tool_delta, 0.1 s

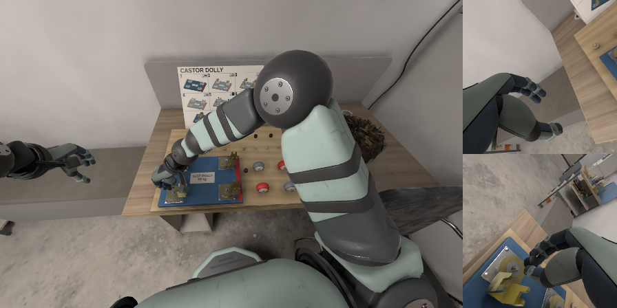R -216 494 243, 1 100 0, -100 1 0, 11, tips 13 28 104, 20 53 105, 6 52 105, -8 35 48. L -374 344 212, 0 100 0, 39 0 -92, 45, tips 12 -10 105, 19 -68 105, 5 -68 106, -8 -34 55. Base. Camera 594, 0 79 61, 100 0 0

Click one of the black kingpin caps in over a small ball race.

R499499505500500499489t500512496i500493498m499494497r500501500 L500500500500500500501t500501500i500500500m500499500r500500500 B500500500
